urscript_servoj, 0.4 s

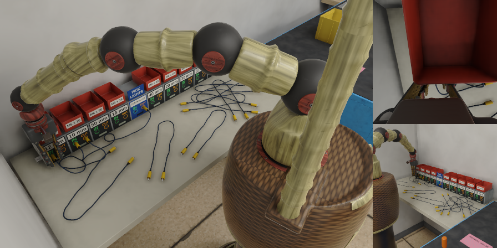R joints -21 71 15 39 0 55 34, 786 287 54, 0 0 -100, -22 -98 0, 26. Torso joints 422. Base. Camera -44 602 883, 43 -60 -68, -82 -57 -2
servoj([-0.3631, 1.2387, 0.2569, 0.6868, -0.0048, 0.9530, 0.5865])
rq_move(205)
set_torso([0.422])
set_base([0.000, 0.000, 0.0000])

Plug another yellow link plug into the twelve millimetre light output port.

servoj([-0.3654, 1.1926, 0.2766, 0.7255, -0.0057, 0.9418, 0.5981])
set_base([0.000, 0.000, -0.0003])
